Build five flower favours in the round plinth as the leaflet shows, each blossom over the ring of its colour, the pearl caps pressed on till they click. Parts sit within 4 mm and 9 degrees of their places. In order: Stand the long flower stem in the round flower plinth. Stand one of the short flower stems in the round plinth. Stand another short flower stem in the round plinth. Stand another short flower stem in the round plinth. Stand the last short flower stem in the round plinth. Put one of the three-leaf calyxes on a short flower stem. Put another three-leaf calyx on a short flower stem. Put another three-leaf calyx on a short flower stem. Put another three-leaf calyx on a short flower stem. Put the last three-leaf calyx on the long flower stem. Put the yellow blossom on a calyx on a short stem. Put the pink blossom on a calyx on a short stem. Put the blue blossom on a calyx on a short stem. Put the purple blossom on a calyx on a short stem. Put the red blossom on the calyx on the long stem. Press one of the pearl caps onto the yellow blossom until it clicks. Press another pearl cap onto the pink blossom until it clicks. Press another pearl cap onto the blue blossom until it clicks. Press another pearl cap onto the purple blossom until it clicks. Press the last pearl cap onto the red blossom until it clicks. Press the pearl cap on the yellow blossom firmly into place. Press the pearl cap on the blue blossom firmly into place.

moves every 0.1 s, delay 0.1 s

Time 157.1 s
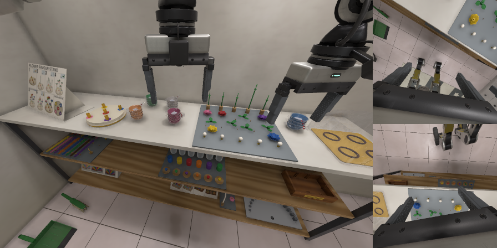C536 R566546314500600500400500493110e612493258 L495535319500600500600500508110e432492287 E495537

hold
R500497500 L500497500
R500491500e500491500 L500490500e500491500
R500482500e500482500 L500482500e500482500
R500476500e500478500 L500477500e500478500
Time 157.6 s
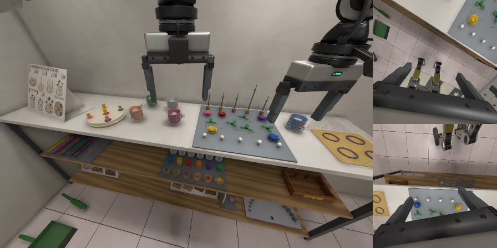C536 R566545314500600500400500493110e612493258 L495534319500600500600500508110e432491287 E495537

R500475500e499478500 L500475500e501478499
R500477500e499479500 L500477500e501479499
R500481500e500480500 L500481499e500481500
R500485500e501482500 L500486500e499482501
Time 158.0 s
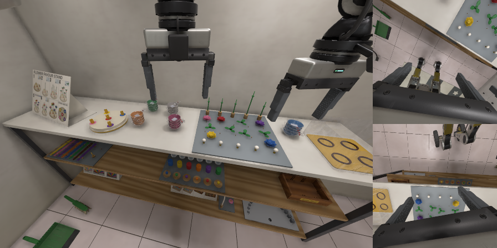C536 R566544314500600500400500493110e611492258 L495533319500600500600500508110e432491286 E495537

Re501487501 L500492500e498487501
R500499500 L500498500
hold
hold
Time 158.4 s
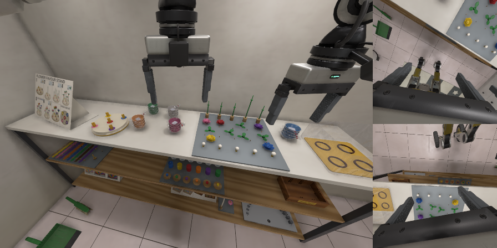C536 R566546314500600500400500493110e612493258 L495535319500600500600500508110e432492287 E495537

hold
hold
B501500503
B503500509
B505500517
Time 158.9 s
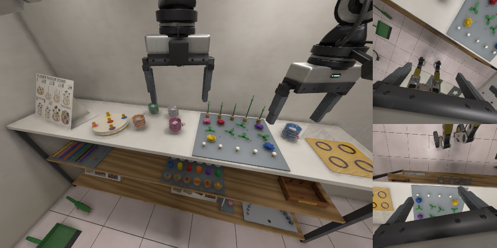C536 R566546314500600500400500493110e611493258 L495535319500600500600500508110e432492287 E495537

B508500526
B511500533
R499500501 L499500501 B513501540
B515501547
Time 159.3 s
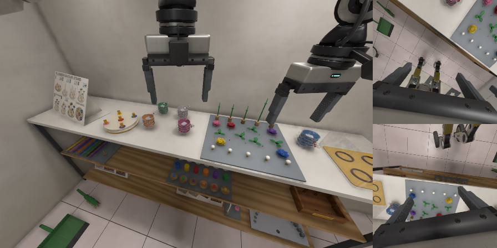C536 R566546314500600500400500493110e611493258 L495535319500600500600500508110e432492287 E495537

B516501553
L499500500 B518501559
B520501564
R499500501 B522501568
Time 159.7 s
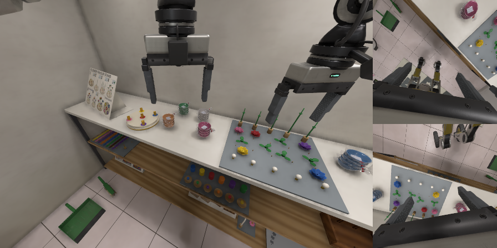C536 R566546314500600500400500493110e611493258 L495535319500600500600500508110e431492287 E495537

B523501572
B524502576
B524502579
B525502581
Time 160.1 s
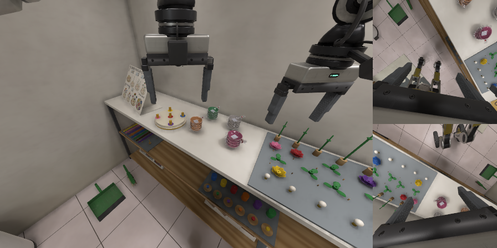C536 R566546314500600500400500493110e611492258 L495535319500600500600500508110e431492287 E495537

B526502581
B526502581
B525502581
B525502580
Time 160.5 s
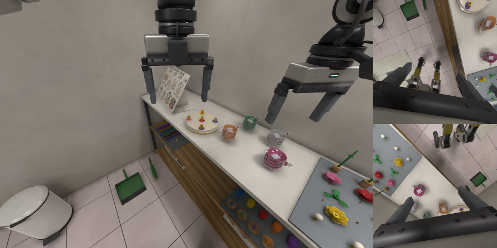C536 R566546314500600500400500493110e611492258 L495535319500600500600500508110e431492287 E495537

B524502578
B523502575
B523501572
B522501568
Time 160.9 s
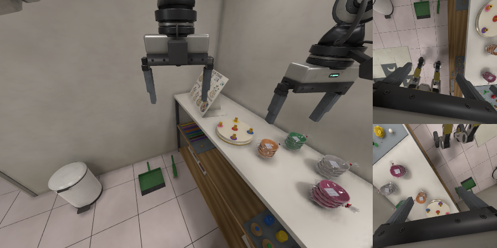C536 R566546314500600500400500493110e611492258 L495535319500600500600500508110e432492287 E495537

B520501563
B517501557
L500500499 B516501551
B514501545
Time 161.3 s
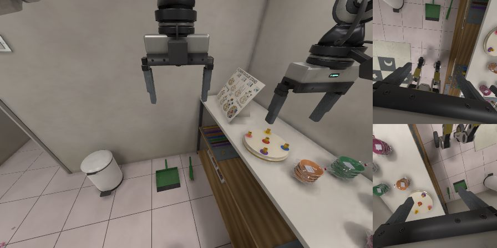C536 R566546314500600500400500493110e611492258 L495535319500600500600500508110e432492287 E495537

B512500538
R501500499 B510500531
B507500524
L501500500 B505500516
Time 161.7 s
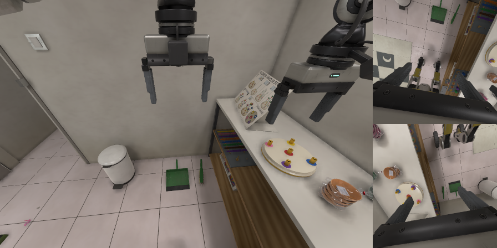C536 R566546314500600500400500493110e611493258 L495535319500600500600500508110e432492287 E495537

B502500508
B498500502
B492500500
B485500500
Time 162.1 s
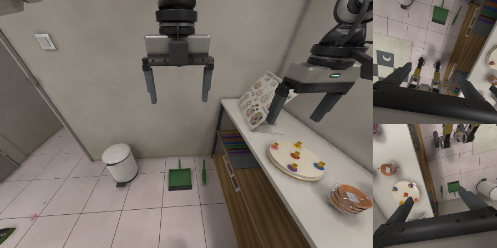C536 R566546314500600500400500493110e611493257 L495535319500600500600500508110e432492287 E495537

B477500500
B469500500
B462500500
B456500500
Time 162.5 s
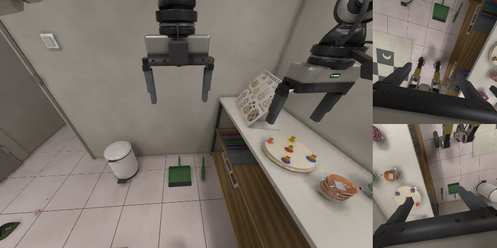C536 R566546314500600500400500493110e611493258 L495535319500600500600500508110e432492287 E495537

B450500500
B445500501
B441500501
R500499499 B437500501
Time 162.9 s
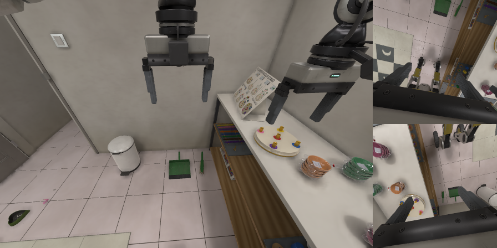C536 R566546314500600500400500493110e611493258 L495535319500600500600500508110e432492287 E495537

B434500500
B431500500
B430500500
B430500501
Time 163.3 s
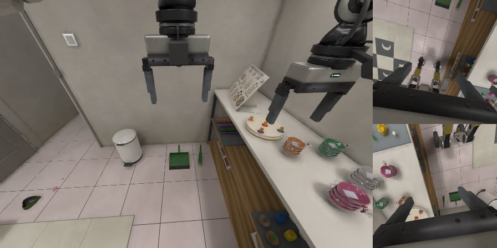C536 R566546314500600500400500493110e611493258 L495535319500600500600500508110e432492287 E495537

B431500501
B432500500
B434500500
B437500501
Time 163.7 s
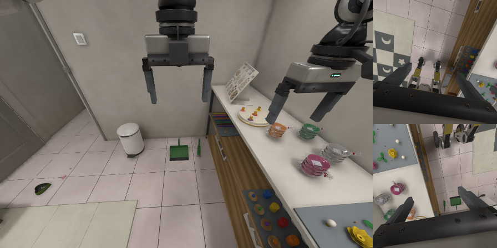C536 R566546314500600500400500493110e611493258 L495535319500600500600500508110e432492287 E495537

B441500501
B445500500
B450500500
B456500500
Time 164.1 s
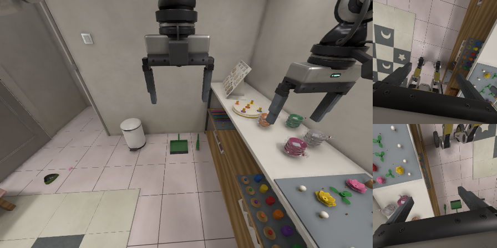C536 R566546314500600500400500493110e611493258 L495535319500600500600500508110e432492287 E495537

B463500500
R500501501 B470500500
B478500501
B485500501
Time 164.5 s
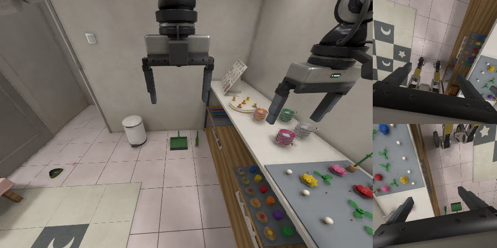C536 R566546314500600500400500493110e612493258 L495535319500600500600500508110e432492287 E495537

B492500500
hold
hold
hold
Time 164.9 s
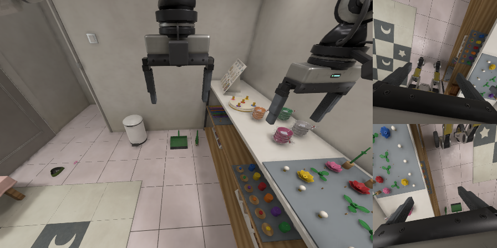C536 R566546314500600500400500493110e612493258 L495535319500600500600500508110e432492287 E495537

hold
hold
E490500
E465499
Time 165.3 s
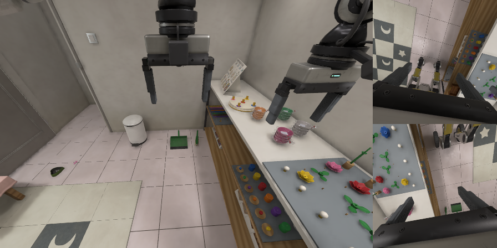C536 R565546314500600500400500492110e611493259 L494535319500600500600500509110e431492286 E495537

E432497
E402496
E386495
E387495
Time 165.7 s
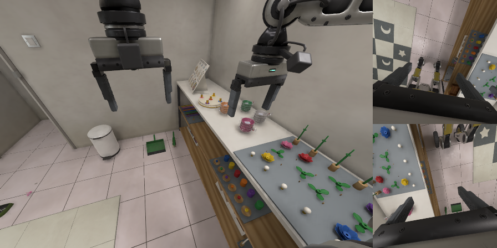C536 R531546332500600500410500457110e593493296 L463535312500600500590500543110e415492259 E474536

E407496
E441497
hold
hold
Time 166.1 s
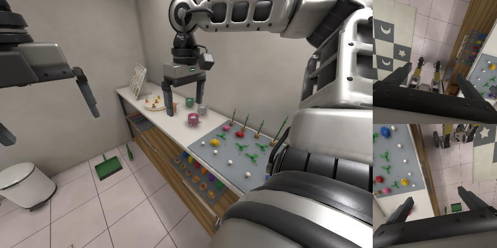C535 R496547337500600500428500431110e567493323 L438535296500600500572500570110e410492231 E456535

hold
hold
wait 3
R500500501500501500500
R502499503501503500500
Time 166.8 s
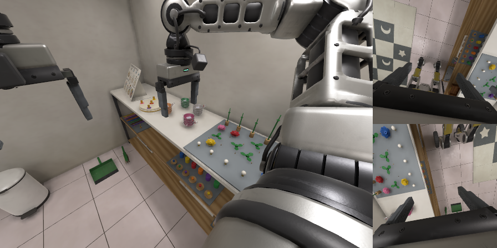C535 R495547337500600500428500430110e566493323 L437535295500600500571500570110e410492230 E455535

R504498506502507500500
R506497509503511501500
R507495513503515501500
R510494516504519501500e506496493
